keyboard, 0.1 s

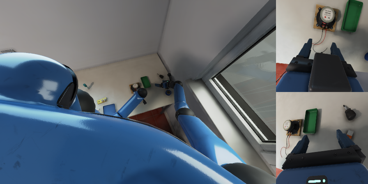R 230 819 515, -47 71 53, 85 18 50, 94. L 1 798 389, -13 89 43, 96 0 29, 65. Camera 924, 0 89 45, 100 0 0

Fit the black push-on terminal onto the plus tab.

L> r2 s2 i2
